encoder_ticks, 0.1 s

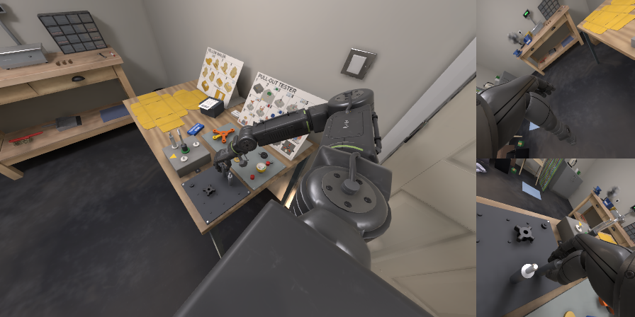R joints 88 84 -118 115 75 -26 1, 428 -324 53, 0 0 -100, 82 57 0, 11, tips 12 26 105, 20 49 106, 5 50 105, -8 34 51, -18 33 46. L joints 136 54 -119 118 84 -68 64, 502 201 342, 0 0 -100, -100 0 0, 81, tips 13 10 103, 18 -89 104, 3 -90 105, -11 -90 102, -24 -88 86. Torso joints 734. Base. Head -48 49. Camera 106 -59 593, 44 -49 -75, -74 -67 0
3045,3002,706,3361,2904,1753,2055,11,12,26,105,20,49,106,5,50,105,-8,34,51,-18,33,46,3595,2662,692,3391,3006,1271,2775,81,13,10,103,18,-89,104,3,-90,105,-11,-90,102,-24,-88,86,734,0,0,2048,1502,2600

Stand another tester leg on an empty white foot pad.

3072,3019,733,3377,2944,1705,2030,0,13,35,102,19,43,104,5,46,104,-8,34,50,-18,34,44,3596,2662,692,3391,3006,1271,2775,81,13,10,103,18,-89,104,3,-90,105,-11,-90,102,-24,-88,86,734,0,0,2048,1502,2600
